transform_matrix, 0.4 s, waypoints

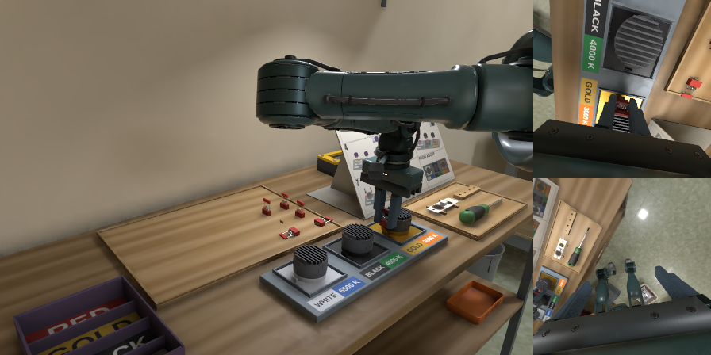R 399 -119 312, 0 0 -100, 0 -100 0, 110. L 290 338 56, 1 0 -100, 71 71 0, 21. Base. Camera -494 521 447, 93 7 -37, 8 -100 1
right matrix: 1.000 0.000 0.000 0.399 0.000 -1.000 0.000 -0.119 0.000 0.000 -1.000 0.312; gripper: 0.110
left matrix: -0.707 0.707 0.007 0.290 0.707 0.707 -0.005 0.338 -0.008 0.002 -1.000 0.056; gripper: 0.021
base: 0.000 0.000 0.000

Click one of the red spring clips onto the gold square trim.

left matrix: -0.697 0.717 0.002 0.291 0.717 0.697 -0.002 0.337 -0.003 0.000 -1.000 0.041; gripper: 0.000
